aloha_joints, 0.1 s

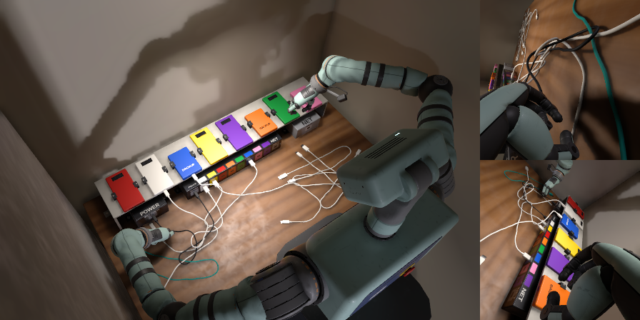R joints 67 72 -63 97 127 -63 -28, 498 -223 1043, 9 -3 -100, 26 97 0, 10, tips 15 24 90, 14 55 91, 5 37 63. L joints 21 47 -16 69 118 -85 -92, 460 359 815, 37 -7 -93, 18 98 0, 7, tips 15 -25 91, 15 -53 92, 5 -36 62. Torso joints 317. Base. Camera -86 446 2074, 44 -32 -84, -56 -83 2
[0.361, 0.819, -0.278, 1.207, 2.052, -1.489, -1.610, 0.09, 0.015, -0.025, 0.091, 0.015, -0.053, 0.092, 0.005, -0.036, 0.062, 1.164, 1.250, -1.101, 1.701, 2.212, -1.099, -0.480, 0.12, 0.015, 0.024, 0.090, 0.014, 0.055, 0.091, 0.005, 0.037, 0.063, 0.317, 0.000, 0.000, 0.000]

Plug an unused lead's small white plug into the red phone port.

[0.363, 0.798, -0.279, 1.170, 2.040, -1.481, -1.643, 0.09, 0.015, -0.025, 0.091, 0.014, -0.053, 0.091, 0.005, -0.036, 0.062, 1.164, 1.250, -1.101, 1.701, 2.212, -1.099, -0.480, 0.12, 0.014, 0.024, 0.090, 0.014, 0.056, 0.091, 0.005, 0.037, 0.064, 0.317, 0.000, 0.000, 0.000]
